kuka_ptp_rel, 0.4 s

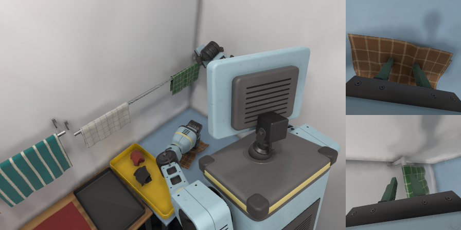R joints 105 14 -39 62 19 -96 -79, 734 -259 466, 69 -28 -67, -72 -22 -66, 34. L joints 82 -7 -84 56 59 -82 82, 502 -76 14, 5 2 -100, 31 -95 0, 51. Torso joints 464. Base. Camera -122 456 1099, 60 -39 -70, -52 -85 2

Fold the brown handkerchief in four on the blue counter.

L: PTP_REL {A1 0.04, A2 -0.65, A3 0.06, A4 -0.95, A5 0.00, A6 0.12, A7 -0.26}
L: GRIP(55.3)
